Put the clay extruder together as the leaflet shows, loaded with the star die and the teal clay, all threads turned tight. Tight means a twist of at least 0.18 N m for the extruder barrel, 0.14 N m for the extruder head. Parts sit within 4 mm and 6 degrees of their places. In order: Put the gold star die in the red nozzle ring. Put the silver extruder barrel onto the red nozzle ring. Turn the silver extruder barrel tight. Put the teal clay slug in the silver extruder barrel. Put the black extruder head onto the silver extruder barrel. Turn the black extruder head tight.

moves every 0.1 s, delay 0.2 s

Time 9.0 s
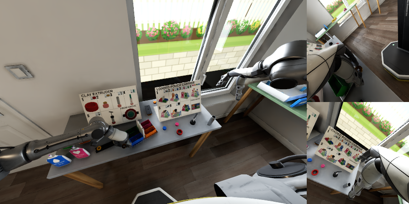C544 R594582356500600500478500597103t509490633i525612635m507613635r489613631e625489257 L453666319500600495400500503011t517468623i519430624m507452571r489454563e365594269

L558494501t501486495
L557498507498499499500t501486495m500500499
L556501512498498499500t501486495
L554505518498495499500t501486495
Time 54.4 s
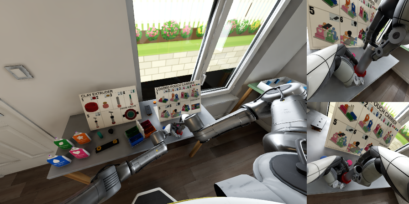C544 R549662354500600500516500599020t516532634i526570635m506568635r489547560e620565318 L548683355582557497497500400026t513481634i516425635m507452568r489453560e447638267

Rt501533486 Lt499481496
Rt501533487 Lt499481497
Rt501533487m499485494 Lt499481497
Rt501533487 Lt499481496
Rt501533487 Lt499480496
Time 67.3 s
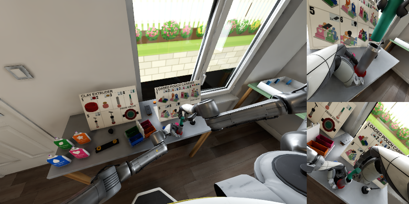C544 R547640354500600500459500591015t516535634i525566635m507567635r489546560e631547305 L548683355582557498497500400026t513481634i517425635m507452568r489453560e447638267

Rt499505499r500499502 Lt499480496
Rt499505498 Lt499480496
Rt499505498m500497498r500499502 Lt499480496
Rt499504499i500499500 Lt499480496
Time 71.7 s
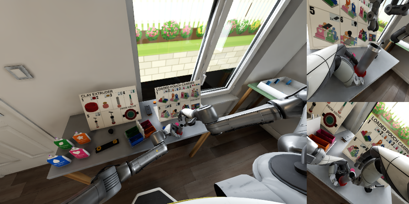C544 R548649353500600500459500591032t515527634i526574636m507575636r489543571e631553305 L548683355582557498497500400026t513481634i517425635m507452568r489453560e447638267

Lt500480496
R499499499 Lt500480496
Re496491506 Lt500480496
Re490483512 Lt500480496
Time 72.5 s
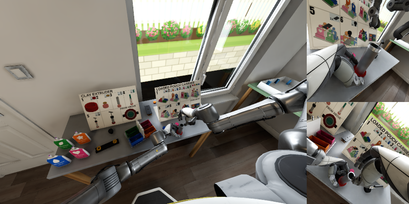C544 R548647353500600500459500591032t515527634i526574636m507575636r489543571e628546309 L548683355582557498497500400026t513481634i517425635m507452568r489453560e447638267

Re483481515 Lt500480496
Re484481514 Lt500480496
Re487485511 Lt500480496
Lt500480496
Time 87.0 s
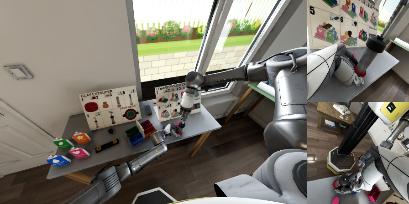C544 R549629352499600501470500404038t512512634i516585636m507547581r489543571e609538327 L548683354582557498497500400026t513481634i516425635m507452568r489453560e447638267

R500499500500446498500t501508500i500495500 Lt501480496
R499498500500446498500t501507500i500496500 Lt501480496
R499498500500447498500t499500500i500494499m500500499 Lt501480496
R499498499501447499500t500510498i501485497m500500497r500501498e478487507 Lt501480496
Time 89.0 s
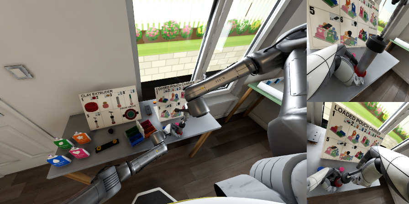C544 R549635354500600500526500596016t515528634i516573635m506547580r489543571e603522327 L548683355582557498497500400026t513481634i516425635m507452568r489453560e447638267

R499499499501548500500 Lt500480496
R499500498500550500500i500501500 Lt500480496
R499500498499550500500e480516513 Lt500480496
R499499499499549499500e481511511 Lt500480496
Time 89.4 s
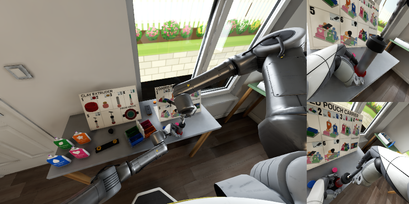C544 R549635354500600501579500562016t515528634i516573635m506547580r489543571e595528334 L548683354582557498497500400026t513481634i516425635m507452568r489453560e448638267

R499499499500550499500 Lt500480496
R499499499500550500500e494516505 Lt500480496
R499499499500550501500i499500500 Lt500480496
R500499499500550501500 Lt500480496
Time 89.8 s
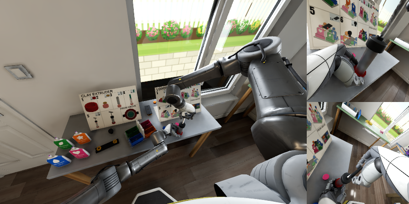C544 R549635353501600501600499501016t515528634i517574635m506547580r489543571e588534338 L548683354582557498497500400026t513481634i516425635m507452568r489453560e448638267

R500499499500550500500 Lt500480496
R500499499500550500500e512513496 Lt500480496
R499499499500550501500 Lt500480496
R499499499500550501500 Lt500480496
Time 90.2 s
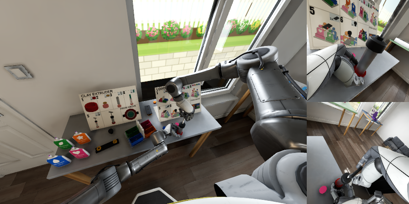C544 R549635353501600500568500426016t515528634i516574635m506547580r489543571e591541338 L548683354582557498497500400026t513481634i516425635m507452568r489453560e448638266

R500499499501550501500 Lt500480496
R501499499501550501500 Lt500480496
R500499499500544501500 Lt500480496
R500499499500535501500t500499500 Lt500480496
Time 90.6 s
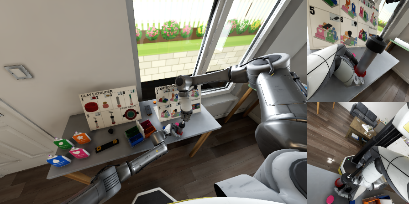C544 R549635353501600500500500400016t515528634i516574635m506547580r489543571e600545333 L548683354582557498497500400026t513481634i516425635m507452568r489453560e447638266

R499496499501516501500t499496500i499503500 Lt500480496
R499491499501492501500i499504500 Lt500480496
R499487499500472501500t499496500i499504500 Lt500480496
R498486499500459500500t500499500i500501500 Lt500480496
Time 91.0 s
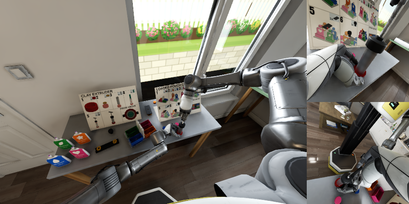C544 R549634353501600500464500407019t514525634i516575635m506547580r489543571e609546328 L548683354582557498497500400026t513481634i516425635m507452568r489453560e447638267

R498489499500452499500t500501500 Lt500480496
R499494499500450499500 Lt500480496
R499497498500450499500 Lt500480496
R500499498500450499500e476488511 Lt500480496
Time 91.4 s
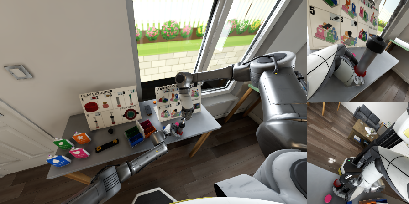C544 R549630353499600500516500401022t514523634i516578636m506547580r489543571e601543333 L548683354582557498497500400026t513481634i516425635m507452568r489453560e447638266

R499499499500451499500 Lt500480496
R499498499501451499500 Lt500480496
R499498499501450499500 Lt500480496
R499498499500450499500 Lt500480496
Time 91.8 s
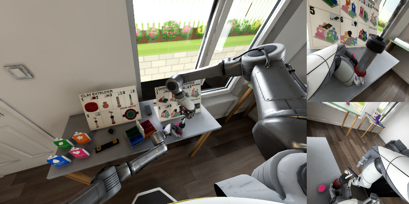C544 R549630353499600500583501445021t514525634i516577636m506547580r489543571e593538337 L548683354582557498497500400026t513481634i516425635m507452568r489453560e448638266

R499499498500451499500 Lt500480496
R499499498501451499500e504484495 Lt500480496
R499499499501450499500 Lt500480496
R499498499501450499500t500501500i500499500 Lt500480496
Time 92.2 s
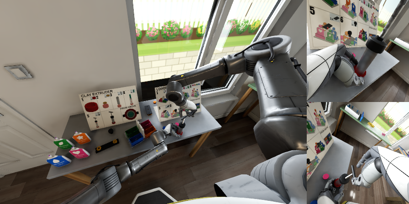C544 R549630353500600500599501516021t514525634i516577636m506547580r489543571e591533336 L548683354582557498497500400026t513481634i516425635m507452568r489453560e448638267

R500498498500451500500e523484484 Lt500480496
R500499498500451500500t501508498i501492498m500500499r500501499 Lt500480496
R499501498501456500500t500502500i500498500m501500500r500501500 Lt500480496
R499505498501466500500t500505499i500495499 Lt500480496
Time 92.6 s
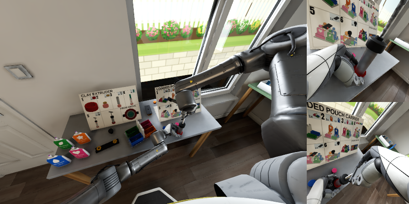C544 R549630354500600500562500578020t514525634i516577636m506547580r489543571e598526331 L548683354582557498497500400026t513481634i516425635m507452568r489453560e448638267

R499508498500480501500t500511498i501489498m500500497r500500498 Lt500480496
R499511499500494501500t500499500i499500500m500501500r500499500 Lt500480496
R499509499500501500500i499504501 Lt500480496
Rt499492502i499508502m500500502 Lt500480496
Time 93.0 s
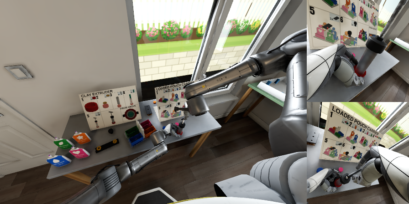C544 R549633354500600500525500597006t516534633i517567634m507547578r489544570e606524325 L548683355582557498497500400026t513481634i516425635m507452568r489453560e447638267

Ri500503501 Lt500480496
R500499498t500499500 Lt500479496
Lt500480496
Ri500499500 Lt500480496
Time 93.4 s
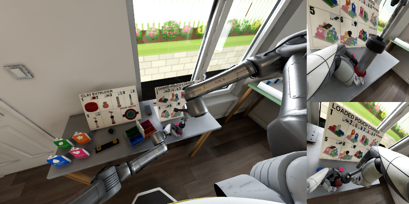C544 R549635353501600500526500597017t515527634i516574636m507547580r489543571e606526326 L548683354582557498497500400026t513481634i516425635m507452568r489453560e447638267

R499499499501503500500 Lt500480496
R499500499501514500500e487503510 Lt499480496
R499500499500527500500 Lt499480496
R498500499500541500500 Lt499480496
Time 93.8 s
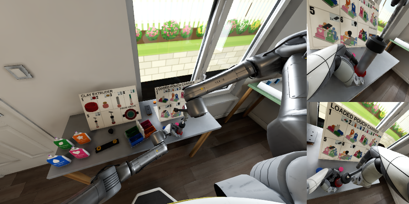C544 R549635354500600500528500596016t515528634i516574636m507547580r489543571e606526326 L548683354582557498497500400026t513481634i516425635m507452568r489453560e447638267

R498500499500550500500 Lt499480496
R499499499500554500500e475519517 Lt499480496
R499499498500555500500 Lt499480496
R499499498499555499500i499500499 Lt499480496
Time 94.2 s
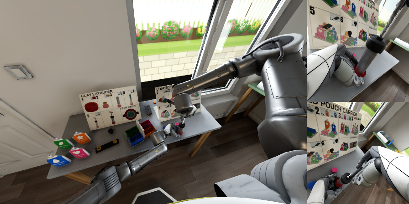C544 R549635354499600501581500559016t515527634i517574636m507547580r489543571e596531334 L548683354582557498497500400026t513481634i516425635m507452568r489453560e448638267

R499500498499555500500e490518507 Lt499480496
R499500499500555500500t500501501 Lt499480496
R499499499500555500500 Lt499479496
R500499499500555500500t500504500i500497500 Lt499480496
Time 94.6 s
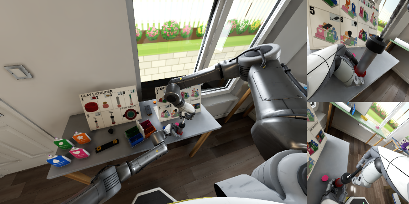C544 R549635353500600501598500480017t515527634i516574635m507547580r489543571e590539338 L548683354582557498497500400026t513481634i516425635m507452568r489453560e448638266

R500499499500555501500t501509498i502491499m500500497r500501498 Lt499480496
R500499499500555501500t501509498r500500497 Lt499480496
R500499498500555501500t500505499i500495499m500500496r500500497e522511488 Lt499480496
R500499499500555501500m500500497r500500497 Lt499480496
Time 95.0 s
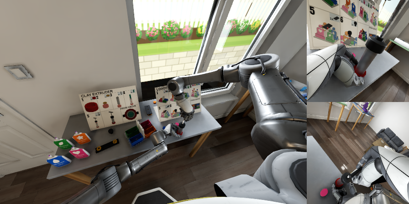C544 R549635353501600501552500415011t515531634i517570635m507547578r489544570e595546336 L548683354582557498497500400026t513481634i516425635m507452568r489453560e448638266

R500499499500553501500i499499500m500500497r500501497 Lt499480496
R500498499500544501500t500501500i500500501r500501498 Lt499480496
R500497499500530501500t499500500i500500501m500501500r500501500 Lt499480496
R499494499500505501500i500500499m500500501r500500501 Lt499480496
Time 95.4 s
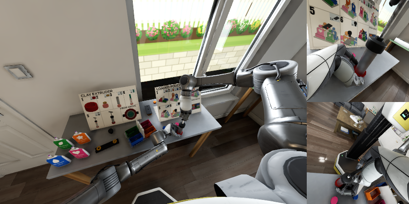C544 R549635353501600500477500403009t516532634i517569635m507547575r489544566e606549330 L548682354582557498497500400026t513481634i516425635m507452568r489453560e447638267

R499489499501482501500r500499501 Lt499480496
R498486499501464500500t500499500i500500499 Lt499480496
R498486498500454500500t500497500i500504500m500500502r500499502e472489518 Lt499480496
R499491499500451499500t499493500i500507501r500500503 Lt499480496e503498501
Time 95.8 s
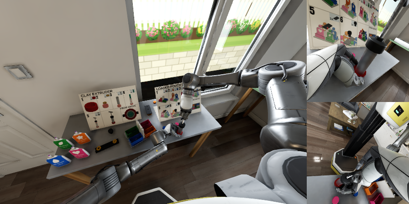C544 R549633354500600500473500404009t515532634i517569634m507547575r489544567e608548328 L548682354582557498497500400026t513481634i516425635m507452568r489453560e447638267

R499496499500451499500i499507501m500500502r500500503 Lt499480496
R499499498500450499500m499500502r500500503 Lt499480496
R499499498500450498500m499500502 Lt499480496
R499499498500451498500t500499500m500500502 Lt499480496
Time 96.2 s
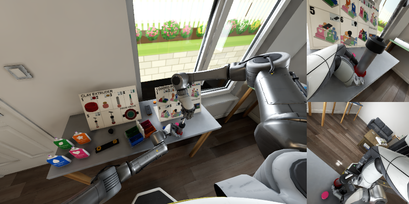C544 R549630354499600501550501413019t514526634i516576635m507547577r489543570e599544334 L548683354582557498497500400026t513481634i516425635m507452568r489453560e448638266

R499499499500451499500m500500502 Lt499480496
R500498499500450499500 Lt499480496
R500498498501450499500e497483499 Lt499480496
R499498498501450499500 Lt499480496
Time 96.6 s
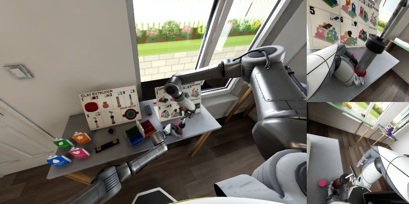C544 R549630353499600500595501470021t514525634i516577635m507547580r489543571e593540337 L548683354582557498497500400026t513481634i516425635m507452568r489453560e448638266

R499498498500451499500 Lt499480496
R499499499500451499500 Lt499480496
R500499499501451500500t500502500i500498500 Lt499480496
R500499498501451500500t500503500i500497500e524484482 Lt499480496
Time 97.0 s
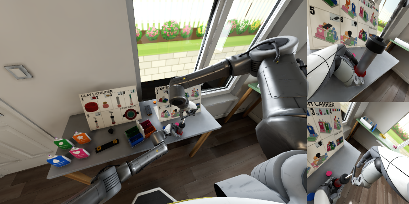C544 R549630354500600500591500542021t514525634i516577635m507547580r489543571e595533335 L548683354582557498497500400026t513481634i516425635m507452568r489453560e448638266

R499499497501453500500t501512498i502488498m500500498r500501498 Lt499479496
R499503498500460500500t500502500i500498500m500501500r500501500 Lt499480496
R500507498500472500500t501507498i501492498m500500499r500500499 Lt499480496
R500510498t499495501i499504501m500500501r500500501 Lt499480496
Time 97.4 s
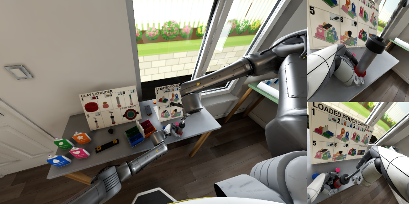C544 R549630354500600500541500591011t515531633i517570635m507547579r489544570e604527328 L548683354582557498497500400026t513481634i516425635m507452568r489453560e448638267

R499511499501499501500m500500501 Lt499480496
R498507499i499505501r500500501 Lt499480496
R499502498500501500500 Lt499479496
Lt498479496
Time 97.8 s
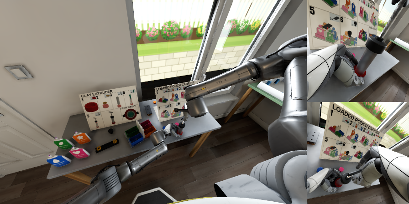C544 R549635354500600500525500597014t515529634i517572635m507547580r489544571e608528325 L548683355582557498497500400026t513481634i516425635m507452568r489453560e447638267

Lt498480496
R499498499500503500500 Lt498480496
R499499499500514500500 Lt498480496
R499500499500527500500e480508516 Lt498480496
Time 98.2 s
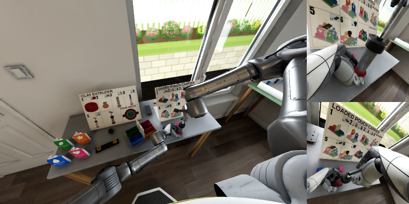C544 R549635353500600500527500596017t515527634i517573635m507547580r489544571e608529326 L548683355582557498497500400026t513481634i516425635m507452568r489453560e448638267

R499500499500541500500 Lt498480496
R498500499500550500500 Lt498479496
R499500498500554499500t500501500 Lt498480496
R499499499500555499500e476519515 Lt498480496
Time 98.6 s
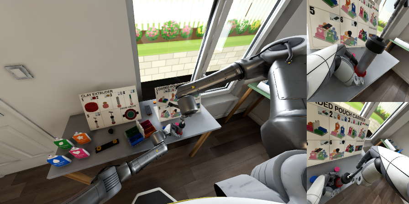C544 R549635354499600500568500574017t515527634i517574635m507547580r489544571e601532331 L548683354582557498497500400026t513481634i516425635m507452568r489453560e448638266

R499499499500555499500 Lt498480496
R499500498500555500500 Lt498480496
R499500498500555500500 Lt498480496
R500499499499555500500i499500500 Lt498480496
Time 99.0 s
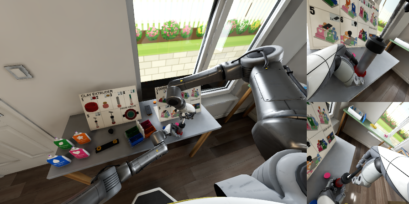C544 R549635354500600501600500501017t515527634i517574635m507547580r489544571e593540337 L548683354582557498497500400026t513481634i516425635m507452568r489453560e448638266

R500499499499554501500t500501500e508515497 Lt498480496
R500500499500555501500 Lt498480496
R499499499500555500500 Lt498479496
R500499499500555501500 Lt498480496
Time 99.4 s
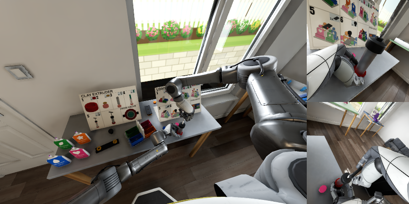C544 R549636353500600500569500428017t515527634i516574635m507547580r489544571e594548337 L548683354582557498497500400026t513481634i516425635m507452568r489453560e448638266

R500499499501555501500 Lt498480496
R500499498501553501500 Lt498480496
R500499498500544501500i500499500e526502483 Lt498480496
R500498499500530501500t500499500i500501500 Lt498480496
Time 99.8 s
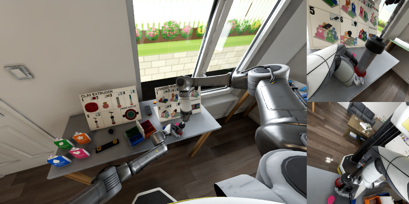C544 R549636353501600500504500400017t515527634i516574636m507547580r489544571e604553331 L548683354582557498497500400026t513481634i516425635m507452568r489453560e448638266

R499493500500505501500t500497500i500503500 Lt498480496
R499489499500482501500i500504500 Lt498480496
R498487499500464500500 Lt498479496
R499487499500454500500i500501500 Lt498479496
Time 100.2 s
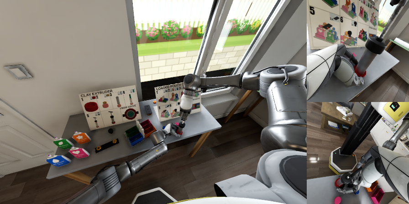C544 R549633354500600500468500405019t514526634i516576636m507547580r489544571e610551327 L548682354582557498497500400026t513481634i516425635m507452568r489453560e447638267

R499491499500451500500 Lt498480496
R499496498500451499500i500499500e475491515 Lt498480496
R499499498500450498500e477490513 Lt498480496
R499499499501450499500 Lt498479496
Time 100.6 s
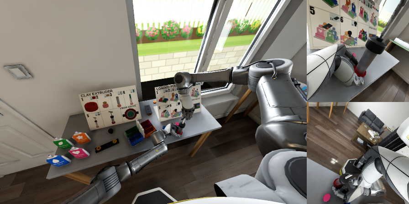C544 R549630353499600500525501403021t514525634i516578636m507547580r489544571e602548332 L548682354582557498497500400026t513481634i516425635m507452568r489453560e447638266

R499499499500450499500 Lt498479496
R499498498500450498500e488486505 Lt498480496
R499498498501451499500 Lt498480496
R499498499501451499500 Lt498479496
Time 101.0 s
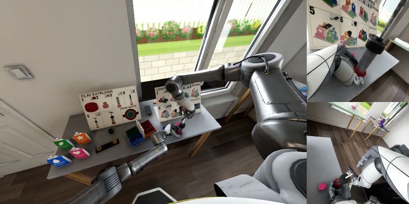C544 R549631353499600500588501453021t514525634i516577636m507547580r489544571e595545336 L548683354582557498497500400026t513481634i516425635m507452568r489453560e448638266

R500499499500451499500 Lt498480496
R500499498500450499500e509483493 Lt498480496
R499498498501450499500 Lt498480496
R499498498501451500500t501503500i500497500 Lt498480496
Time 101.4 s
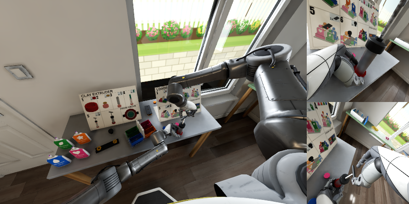C544 R549630354500600500599500516021t514525634i516577636m507547580r489544571e595538335 L548683354582557498497500400026t513481634i516425635m507452568r489453560e448638266

R499499498500451500500t500505499i500495499 Lt498480496
R500500498500453500500t501513497i501488497m500500497r500500498e527486478 Lt497479496
R500503498501461500500t500502500i500498500m499500500r500499500 Lt497479496
R499507498501472500500t500506499i501494499m500500499r500500499 Lt497480496
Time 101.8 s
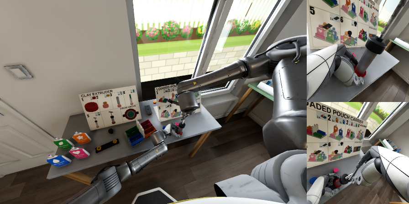C544 R549630354500600500562500579017t515527634i516575635m507547580r489544571e604531329 L548683354582557498497500400026t513481634i516425635m507452568r489453560e448638266

R499510499t499494501i499505501m500500502r500500501 Lt497480496
R499511499500499501500i499504501 Lt497480496
R499507499i499505501 Lt497479496
Lt497479496
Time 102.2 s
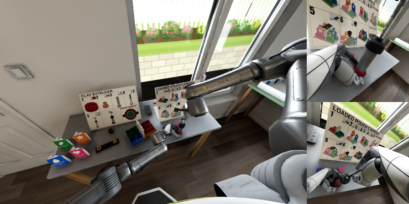C544 R549634354501600501525499597011t515531633i517570635m507547579r489543571e610529324 L548683355582557498497500400026t513481634i516425635m507452568r489453560e447638267

Lt497480496
Lt497480496
R499499498500503500500 Lt497480496
R499500499500514500500 Lt497480496
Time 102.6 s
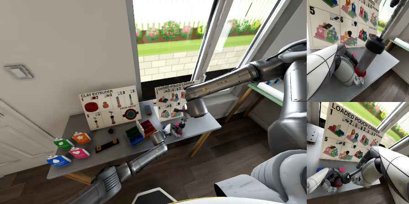C544 R549635354500600500526500597016t515528634i516574635m507547580r489544571e610531325 L548683354582557498497500400026t513481634i516425635m507452568r489453560e448638267

R499500499500527500500 Lt497479496
R499500499500541500500e471513522 Lt497480496
R499500499500550499500t500500501 Lt497479496
R498499499500554499500 Lt497479496
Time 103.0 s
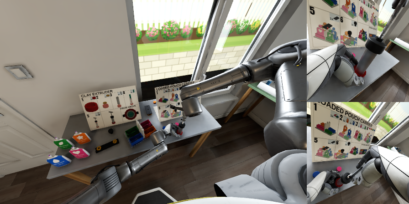C544 R549636354500600500546500589017t515527634i517574635m507547580r489544571e606533328 L548683355582557498497500400026t513481634i516425635m507452568r489453560e447638267

R499499498500555499500 Lt497479496
R500500498500555500500t500501500 Lt497480496
R500500498499555500500 Lt497480496
R499499499499555500500i499500500e496519503 Lt497480496
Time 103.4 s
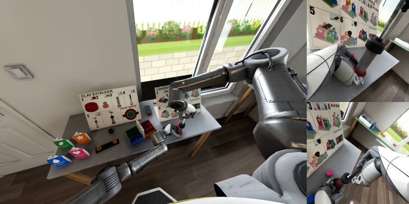C544 R549636353500600501598500522017t515527635i517574635m507547580r489544571e596541335 L548683354582557498497500400026t513481634i516425635m507452568r489453560e448638266

R499499499500555500500t500502499 Lt497479496
R499499499500555500500 Lt497479496
R500500498500555500500e512515494 Lt497480496
R500500498500555501500i500499500 Lt497480496
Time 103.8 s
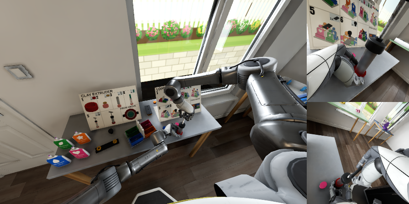C544 R549636353500600501582500443017t515527634i516574635m507547580r489544571e594549337 L548683354582557498497500400026t513481634i516425635m507452568r489453560e448638266

R500499499500555501500 Lt497479496
R500499499500555501500 Lt497479496
R500499499500553501500 Lt497480496
R500499499500544501500e526500481 Lt497480496
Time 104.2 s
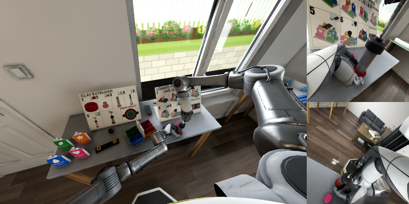C544 R549636353501600500514500401016t515528634i516574636m507547580r489544571e601554333 L548682354582557498497500400026t513481634i516425635m507452568r489453560e447638266

R500497499501530501500t500498500i500501499 Lt497480496
R499493499501505501500t500497500i500503499 Lt497479496
R499490498500482501500t500496500i500503500 Lt497479496
R498486499500464500500 Lt497480496
